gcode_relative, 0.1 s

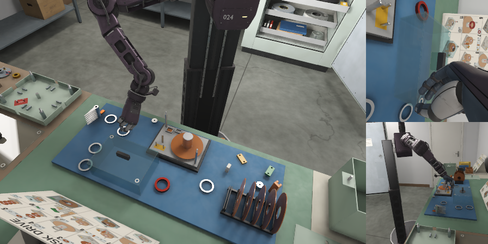R 346 -440 131, -17 -59 -79, 97 4 -23, 13, tips 13 27 105, 20 52 105, 5 52 105, -9 34 55, -18 33 50. Base. Camera 944 -337 799, -66 13 -74, 14 99 5

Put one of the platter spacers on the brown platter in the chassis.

G91 G1 X1.2 Y-9.9 Z-2.4 A2.1 B-2.4 C-5.8 S12.6
